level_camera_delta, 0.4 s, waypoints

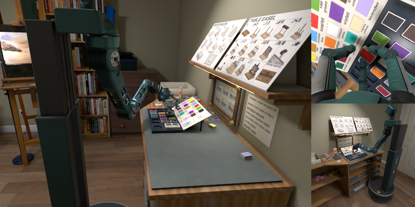R 126 461 1229, 50 86 4, -86 50 -5, 34, tips 0 -30 152, 20 12 154, -20 11 153. Base. Camera 1361, 1 32 95, 100 -3 0

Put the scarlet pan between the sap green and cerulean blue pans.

R499503501492496499486t500500500i490494496m509495496 B500500500
